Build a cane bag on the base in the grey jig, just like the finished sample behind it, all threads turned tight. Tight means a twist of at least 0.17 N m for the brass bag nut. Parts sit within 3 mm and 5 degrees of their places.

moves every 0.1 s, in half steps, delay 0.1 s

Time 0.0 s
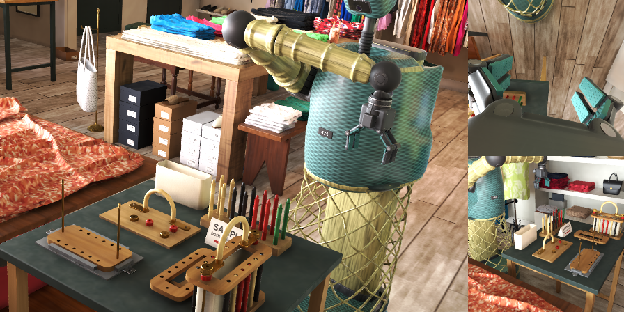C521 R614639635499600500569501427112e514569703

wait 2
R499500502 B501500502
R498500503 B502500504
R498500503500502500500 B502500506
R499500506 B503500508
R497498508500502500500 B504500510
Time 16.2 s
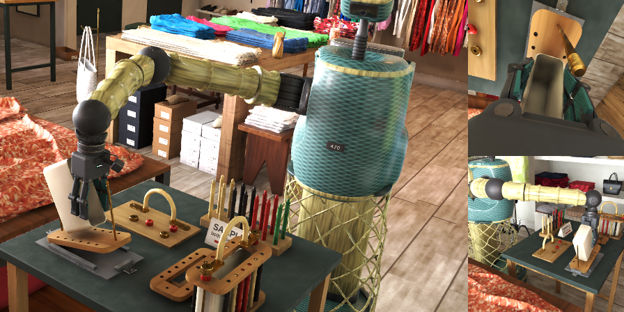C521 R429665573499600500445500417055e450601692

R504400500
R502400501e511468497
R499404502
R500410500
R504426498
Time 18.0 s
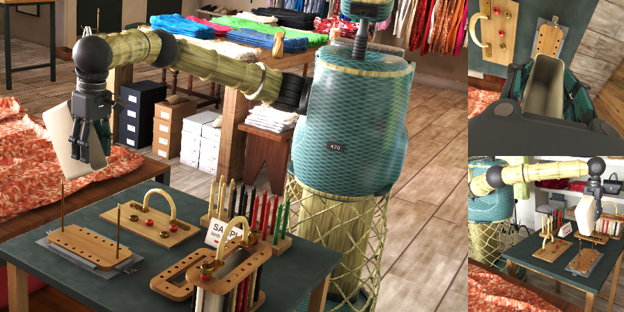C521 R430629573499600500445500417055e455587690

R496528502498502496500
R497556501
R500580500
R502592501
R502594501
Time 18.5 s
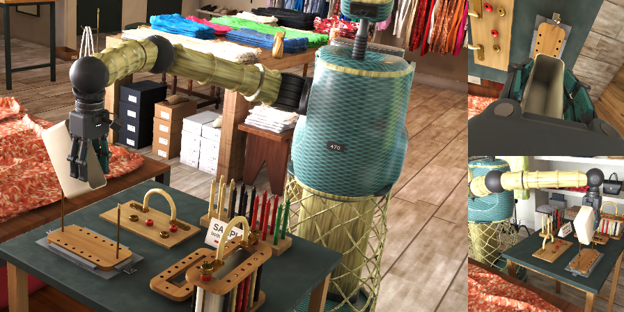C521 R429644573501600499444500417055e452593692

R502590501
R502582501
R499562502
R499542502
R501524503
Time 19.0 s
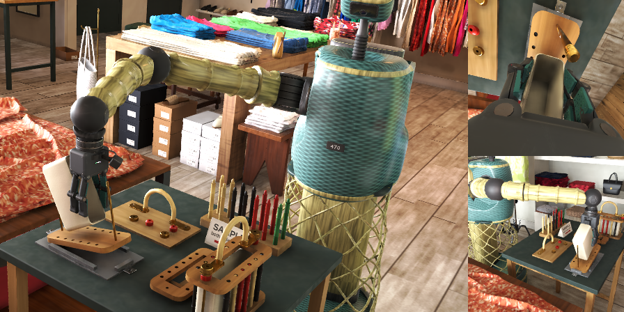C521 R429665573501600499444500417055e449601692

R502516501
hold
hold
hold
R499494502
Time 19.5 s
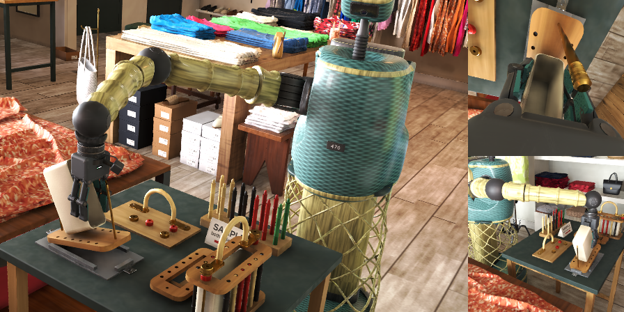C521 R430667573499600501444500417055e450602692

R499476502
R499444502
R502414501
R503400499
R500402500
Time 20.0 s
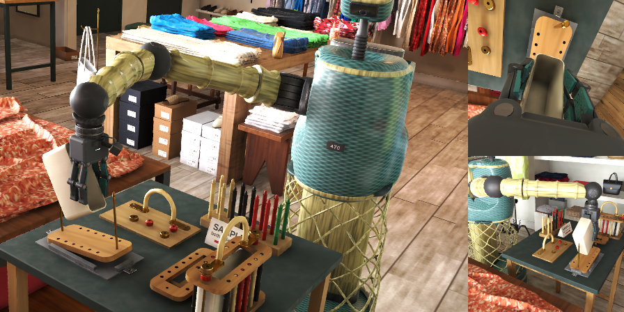C521 R429654573501600499444499417055e450598693

R499406502
R500412500
R506430499
R504450498
R500474500
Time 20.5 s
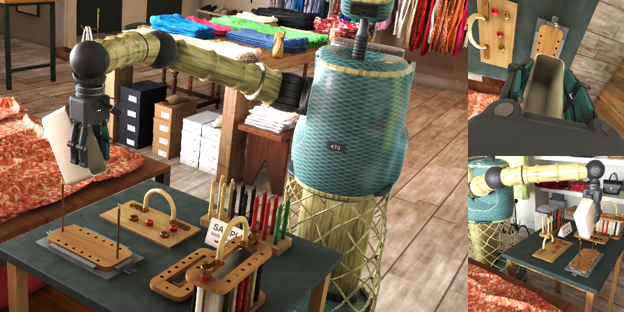C521 R429631573501600499444500417055e454589691

hold
hold
hold
hold
hold
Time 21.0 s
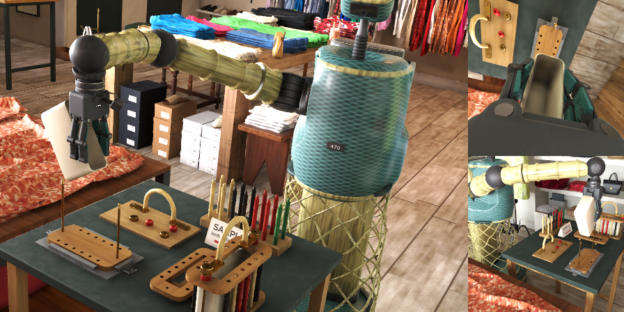C521 R429629573501600499444500417055e454587691

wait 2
R503496499
hold
R503504499
R502518501
R502540501
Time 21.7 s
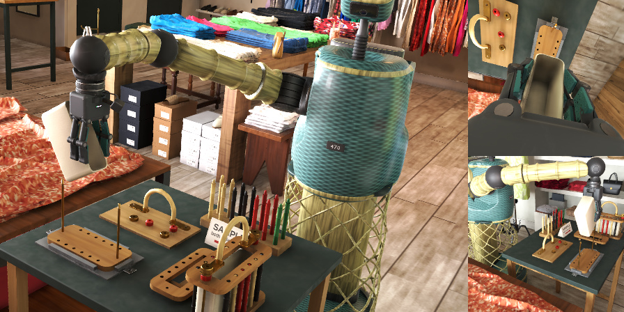C521 R429630573501600499444500417055e454587691

R500568500
R500588500
R502596501
R502594501
R502584501e487542506
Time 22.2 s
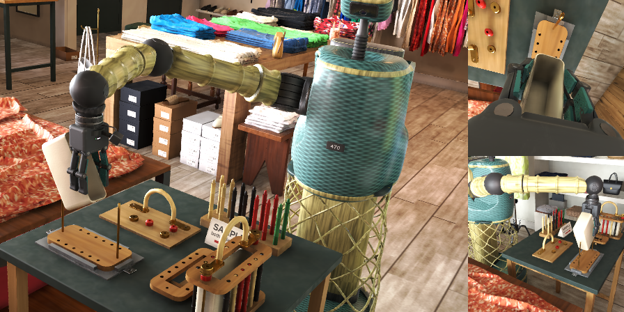C521 R429652573501600499444500417055e451595692

R502570501
R499548502
R499524502
hold
R502500501
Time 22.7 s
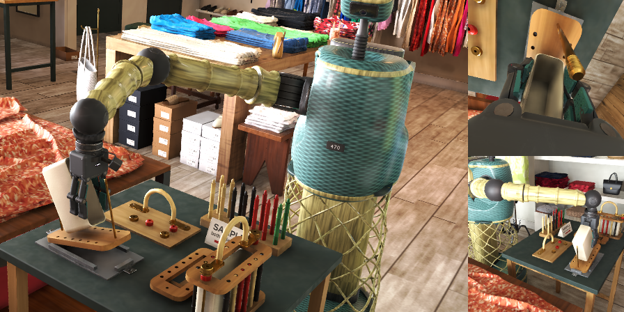C521 R429666573501600499444500417055e449602693

hold
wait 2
R502502501
R500504500
R500506500
R503508499
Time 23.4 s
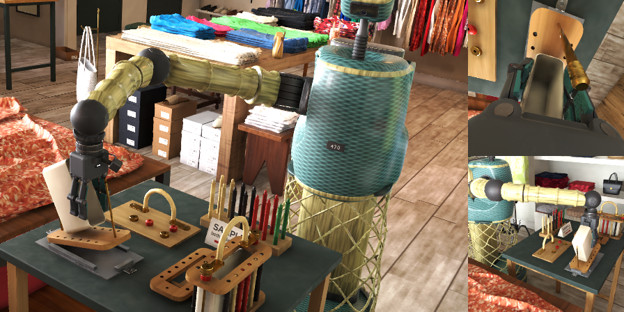C521 R429667573500600500444500417055e449603692

R502510501
R500498500500500500500
R497498501499500497500
R499498502
hold
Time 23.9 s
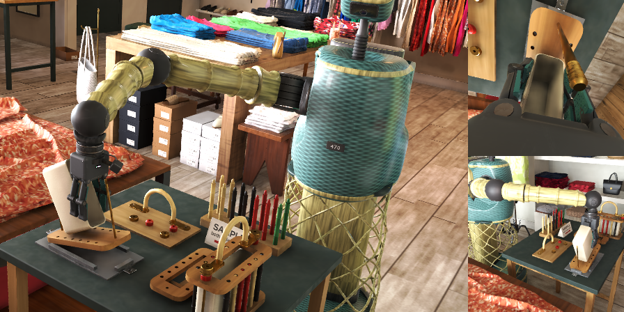C521 R429667573500600500444500417055e449603692

hold
R500500500498502499500
R500498500
R500490500
R502476501498500496500
R502450501
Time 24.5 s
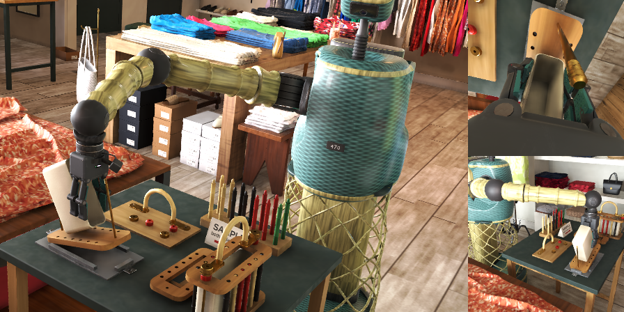C521 R429666573500600500444500417055e449602692

R499426502500500500500
R500410500
R501404503
R499406502
R499410502
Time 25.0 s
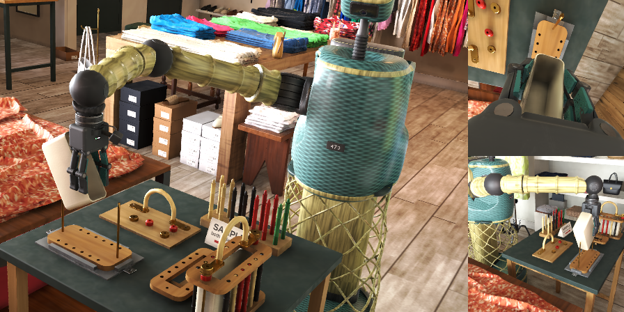C521 R429647573501600499444500417055e451595693

R503426499
R503448499
R502472501
R500490500
hold
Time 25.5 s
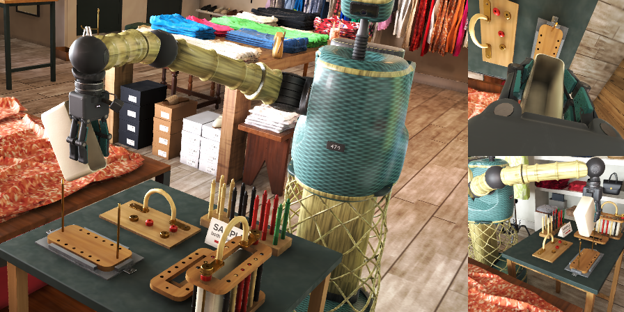C521 R429630574501600499444500417055e454588691

R503498499
hold
hold
hold
hold
hold
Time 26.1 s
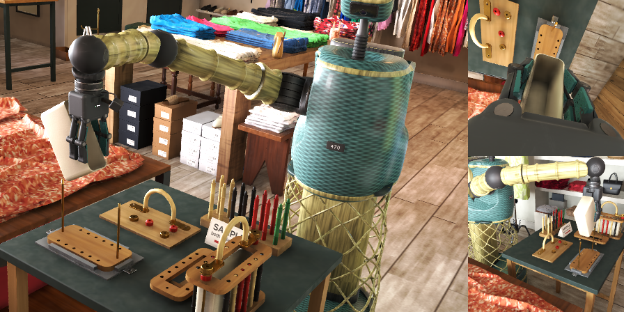C521 R429630573501600499444500417055e454588691

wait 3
R503510499
R506530499498502499500
R504558498
R500580500500500500500
R500592500
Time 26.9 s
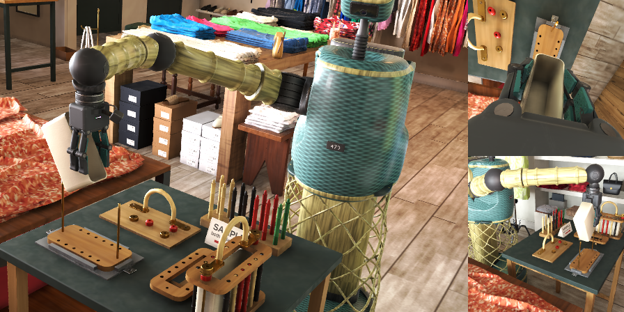C521 R429639573502600498443500418055e453591692

R503594499
R506588499
R502578501
R499556502
R499534502
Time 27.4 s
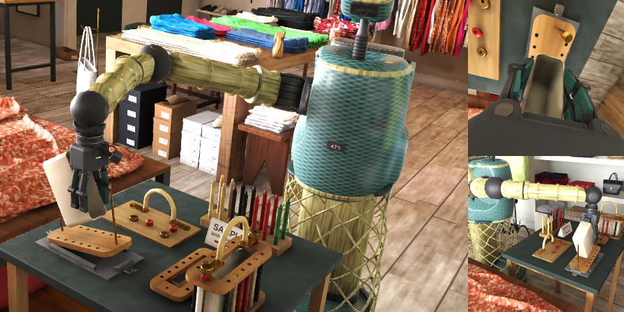C521 R429663573501600499444500417055e450600692

R502512501
R502502501
hold
hold
hold
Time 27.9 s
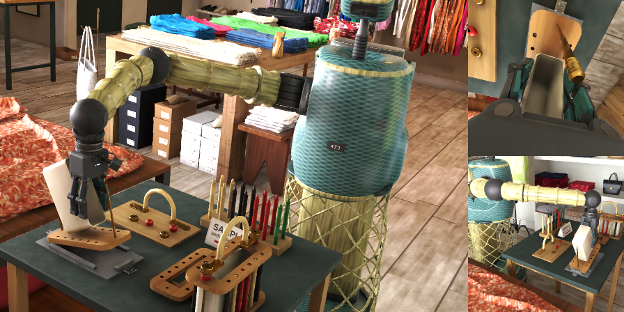C521 R429666573501600499444500417055e449602693

hold
R502500501
R500504500
R500506500
R502508501
R501510503
R500500500500500500500
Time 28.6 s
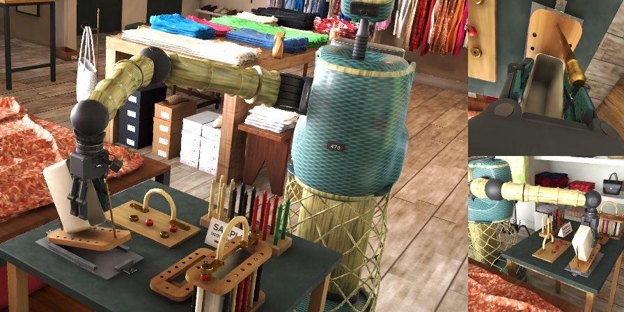C521 R429667573500600499443500418055e449602692

R500498500499500497500
hold
R501498503498500499500
hold
R500500500
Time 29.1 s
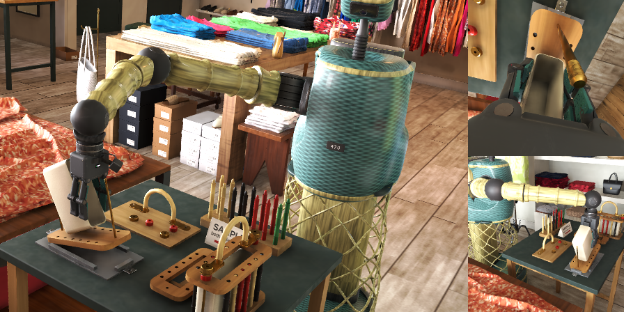C521 R429667573501600499444500417055e449602692

hold
R500492500497500498500
R500478500
R501452503
R502426501
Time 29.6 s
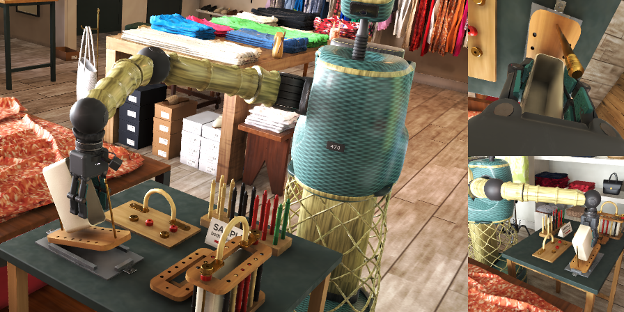C521 R429665573501600498444499417055e449601693

R502410501
R500406500
R499408502
R501412503
R502426501
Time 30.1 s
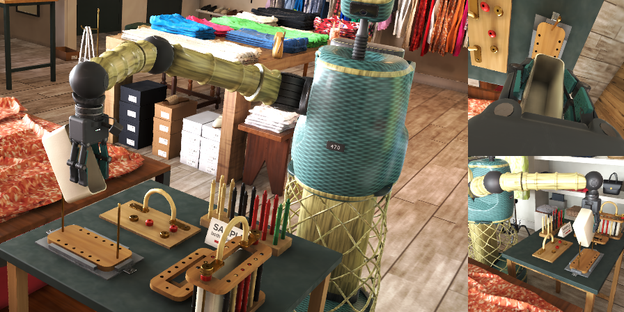C521 R429642573502600498443499418055e452592693

R503446499502500501500
R501470498
R501486498
hold
hold
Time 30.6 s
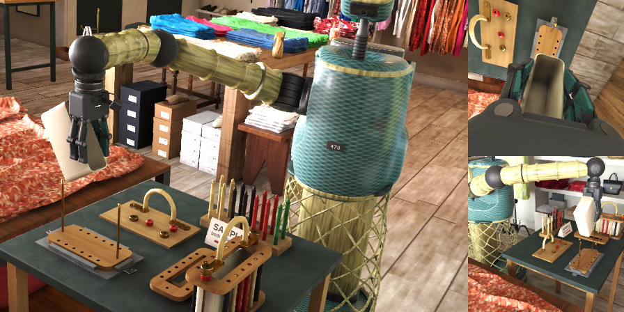C521 R429630573502600498443500418055e454587691

R503498502500500500500
R510500514498500496500
R522504528495500492500
R540508553491500485500
R554512572485500479500
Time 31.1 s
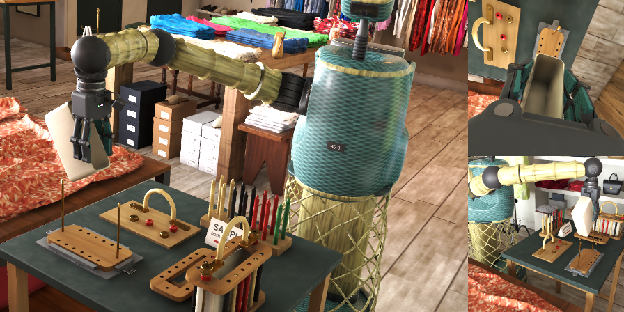C521 R431630576504600497443500418055e451588696

R561514583484498476500
R565516585484498473500
R566516584485498472500
R565516585485498472500
R565514585484498473500
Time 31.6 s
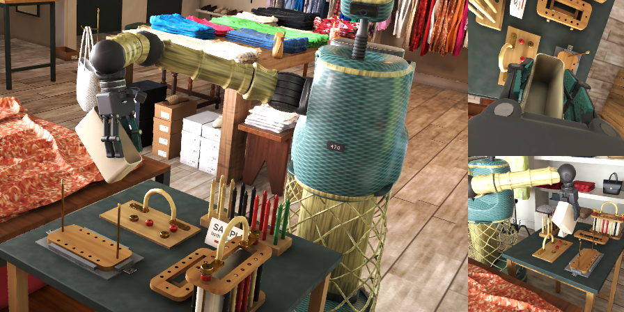C521 R447635597525595482444499417055e439597728

R565516585484498473500
R565516585484498473500
R565516585484498473500
R566516586485498474500
R566516586485498474500
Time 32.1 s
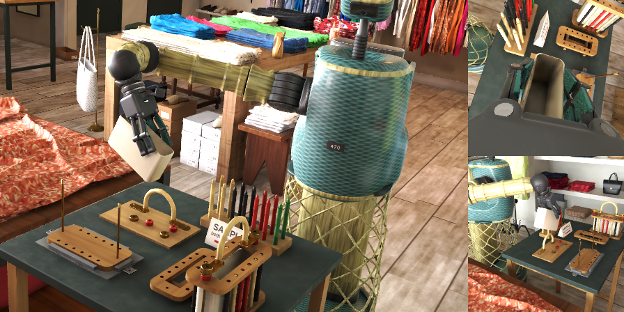C521 R465640621547582467444499417055e434611759

R565516585484498473500
R565516585484498473500
R565516585484498473500
R561522580484498476500
R548546563488498481500
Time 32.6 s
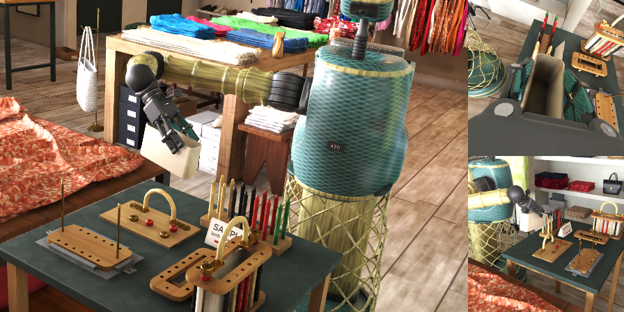C521 R483645644565563456445499417055e439625789

R533574542492498486500
R516594520
R506596506e503500511
R502578501
R501554498
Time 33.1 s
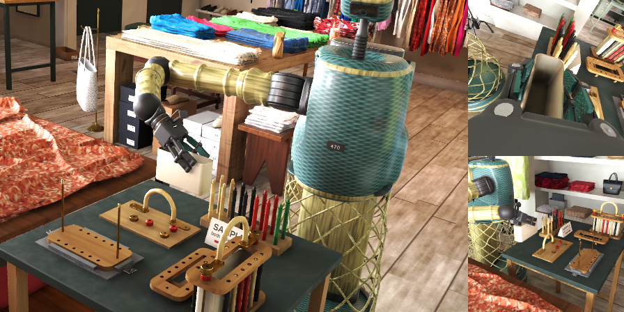C521 R490665654572552453446499416055e444632802

R500528500
R502510501
R502500501
hold
hold
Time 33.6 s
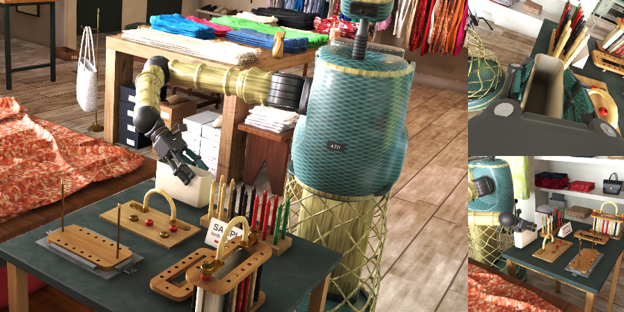C521 R490673654571553453446499416055e444632801

R500500500
R501502498
R503506499
R502508501
R500506500
R500506500
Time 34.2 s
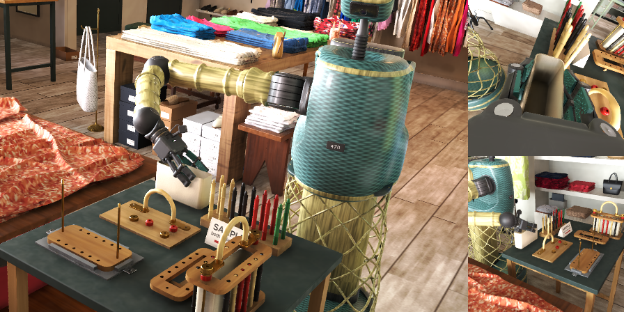C521 R490674654571552453446499416055e444632801

R503508499
R503506499
R500498500
hold
hold
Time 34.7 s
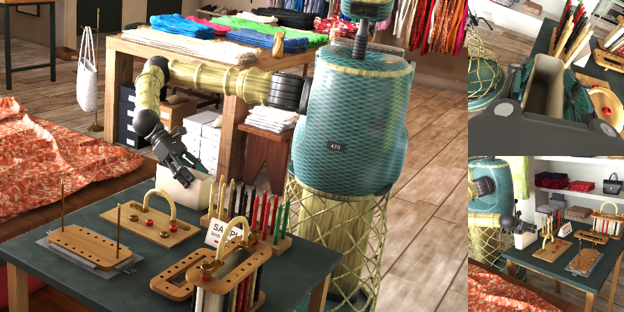C521 R490675654571552453445500416055e444632801

hold
hold
hold
R503500499500500500522
hold
hold
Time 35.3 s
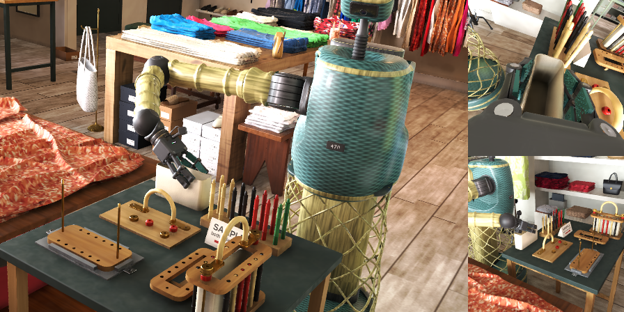C521 R490675654571552453446499416067e444632801

hold
R500496500
R500484500
R500470500
R502448501501500503500
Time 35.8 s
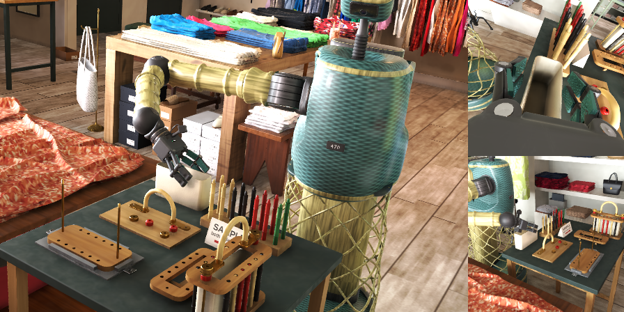C521 R490673654571552453445499416077e444632801

R502432501502500504500
R499450502509500513500
R495482504514500523500
R492500505518500528500
R492504505520500529500
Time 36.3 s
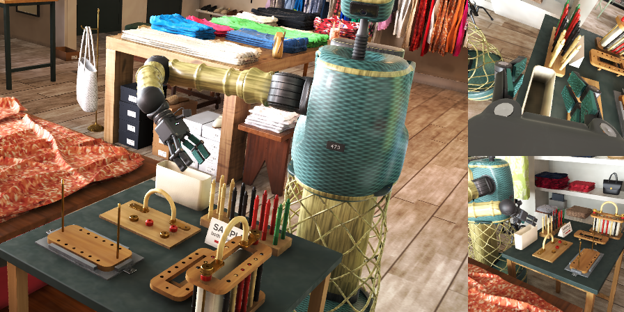C521 R489662655564564458445499416077e443631800

R492504505521500530500
R492506505521500530500
R492506505520500529500
R491506506520500529500
R491506506520500532500
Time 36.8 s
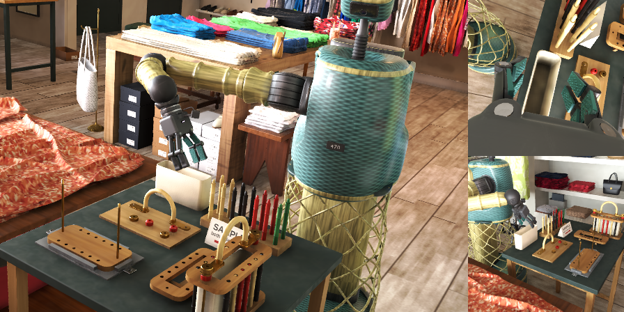C521 R486664657543586472445500416077e440627792

R492506505520500532500
R494506506521500530500
R493506507521500530500
R491506506520500529500
R492504505518500528500
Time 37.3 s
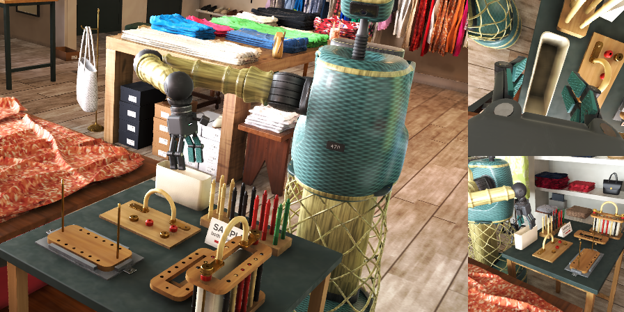C521 R483666658516598489445500417077e437621780

R495504504514500523500
R498502503511500516500
R501502503508500510500
hold
hold
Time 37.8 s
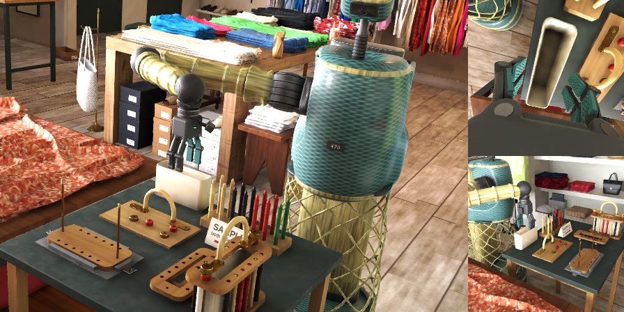C521 R482666659500600499445499417077e435617771

hold
R500508500500498500500
R500518500
R500528500
R503532499
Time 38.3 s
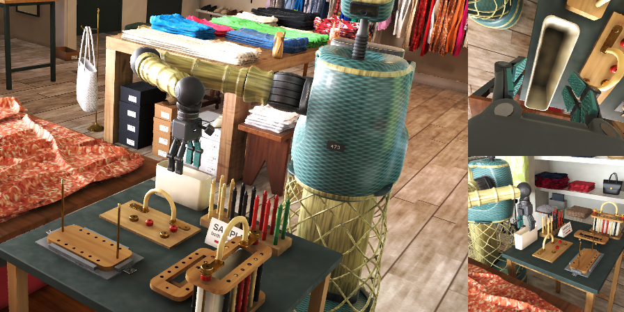C521 R482669659500600499445500416077e435618771

R503526499
R501514498
R500506500
hold
hold
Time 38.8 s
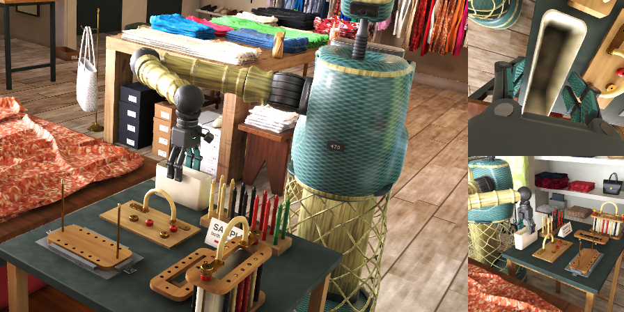C521 R482674659500600499445500416077e435619771

R503500499500500500467
hold
hold
R500498500
hold
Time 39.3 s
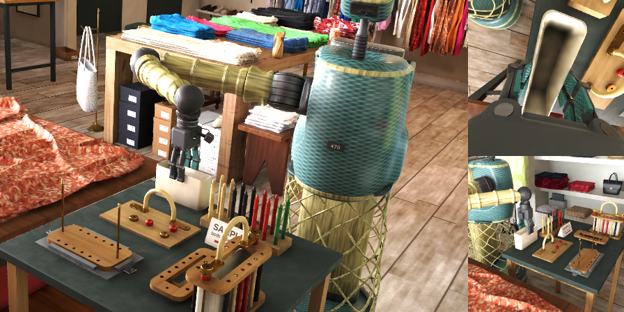C521 R482674659500600499445500416055e435619771

hold
R502496501
R502482501
R503464499
R501436498
R500410500e501484491
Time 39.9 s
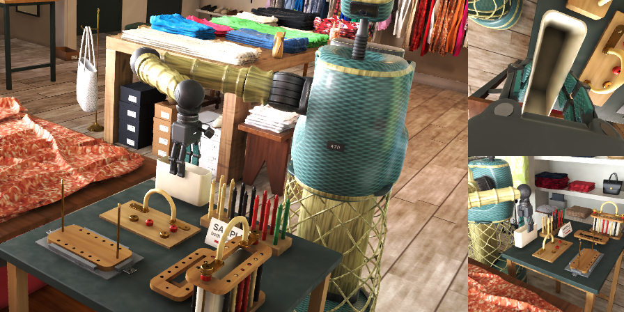C521 R482669659500600499445500416055e435618771

R501398498e500482486
R499398494
R491400485502500501500
R483404471
R471420449
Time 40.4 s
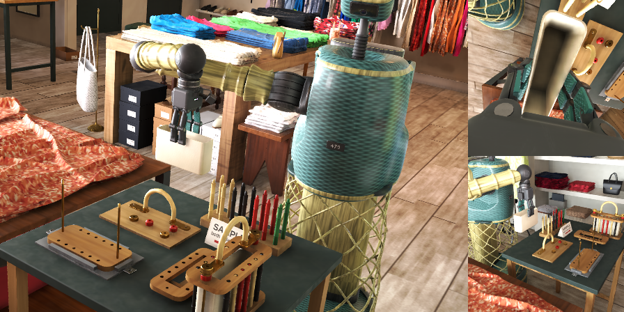C521 R480642657500600499445500416055e435612767

R461440431
R452464418
R448482413e502480433
R447494411
R446498409
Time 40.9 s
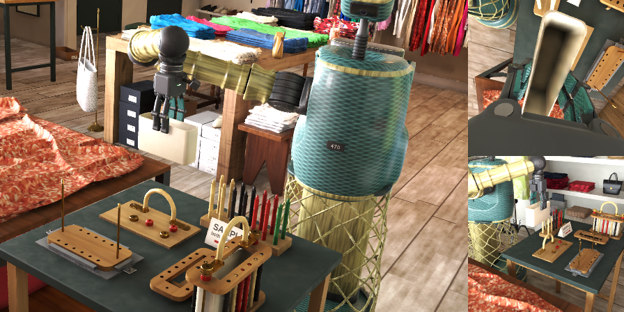C521 R468630636500600500445501416055e435603751

R446498409
R447498411
R447500411
R446500409e514490424
R446500409e517494421
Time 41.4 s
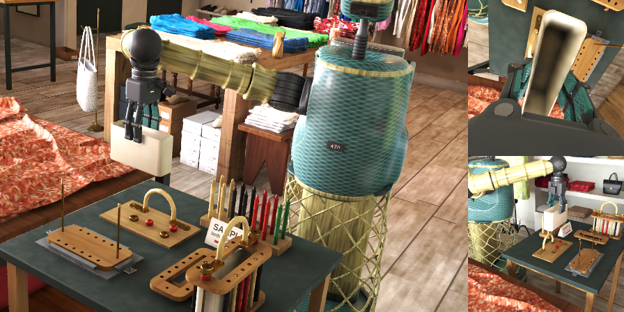C521 R453629612500600501445501416055e438597731

R446500409e521492421
R447498411e525490419
R447498411
R448498413
R452500418
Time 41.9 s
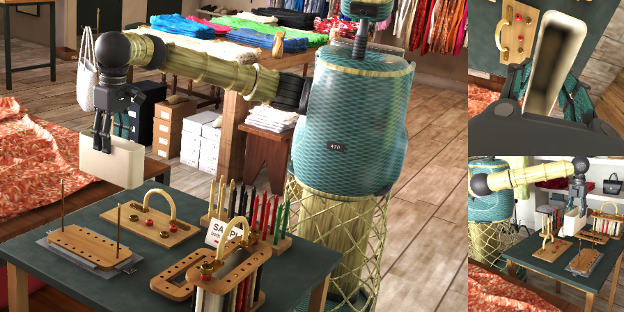C521 R438629587501600500445501416055e445595708

R461500433
R472500454
R486498477
R495500492
R498500499
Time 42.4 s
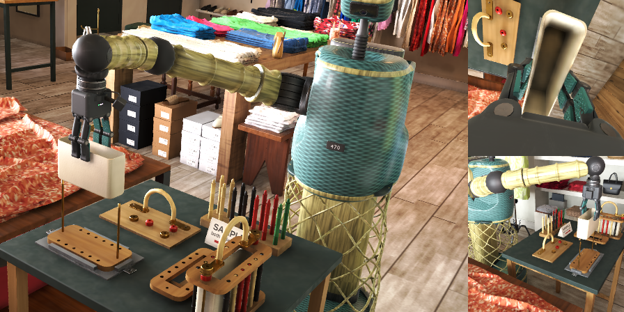C521 R430629574500600500445500416055e452593691

hold
hold
hold
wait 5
R504512498500502500500
R505532496500504500500
